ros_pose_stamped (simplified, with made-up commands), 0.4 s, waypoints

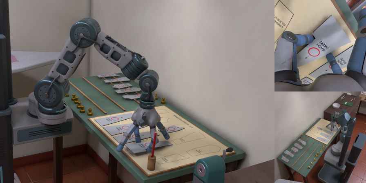R 320 -395 18, 0 0 -100, -4 100 0, 54, tips 0 -36 157, 111 0 148, 0 37 158, -112 0 148. Base. Camera -473 -1566 770, 50 79 -35, 86 -51 7
pose: {position: {x: 0.3200, y: -0.3955, z: 0.0182}, orientation: {x: -0.019, y: 1.000, z: 0.001, w: 0.000}}
gripper: {position: 0.0542}
thumb: {thumb_x: 0.0000, thumb_y: -0.0364, thumb_z: 0.1573}
index: {index_x: 0.1114, index_y: 0.0000, index_z: 0.1476}
middle: {middle_x: 0.0000, middle_y: 0.0368, middle_z: 0.1576}
ring: {ring_x: -0.1119, ring_y: 0.0000, ring_z: 0.1480}
base: {forward: 0.0000, left: 0.0000, turn_left: 0.000}

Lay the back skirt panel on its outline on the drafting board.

pose: {position: {x: 0.3200, y: -0.3954, z: 0.0183}, orientation: {x: -0.015, y: 1.000, z: -0.002, w: -0.001}}
gripper: {position: 0.0612}
thumb: {thumb_x: 0.0000, thumb_y: -0.0401, thumb_z: 0.1574}
index: {index_x: 0.1169, index_y: 0.0000, index_z: 0.1441}
middle: {middle_x: 0.0000, middle_y: 0.0406, middle_z: 0.1575}
ring: {ring_x: -0.1169, ring_y: 0.0000, ring_z: 0.1440}
base: {forward: 0.0001, left: 0.0000, turn_left: 0.000}
